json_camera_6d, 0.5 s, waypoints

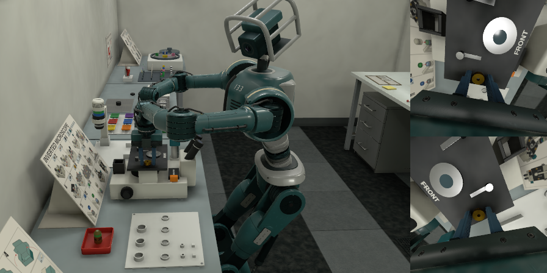R -229 29 1680, -4 92 38, -98 -11 15, 33. L -215 94 1524, -2 92 39, 100 -1 8, 33. Base. Camera 847, 3 -92 -39
{"right": {"position": [-0.229, 0.029, 1.680], "rotation": [-0.182, 0.371, -0.911, -0.982, -0.107, 0.152], "gripper": 0.033}, "left": {"position": [-0.215, 0.094, 1.524], "rotation": [-0.077, -0.393, 0.916, 0.997, -0.009, 0.080], "gripper": 0.033}, "base": [0.000, 0.000, 0.000]}

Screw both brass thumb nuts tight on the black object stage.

{"right": {"position": [-0.229, 0.029, 1.681], "rotation": [0.773, 0.274, -0.572, -0.633, 0.276, -0.723], "gripper": 0.033}, "left": {"position": [-0.214, 0.094, 1.524], "rotation": [-0.911, -0.181, 0.372, 0.413, -0.353, 0.840], "gripper": 0.033}, "base": [0.000, 0.000, 0.000]}
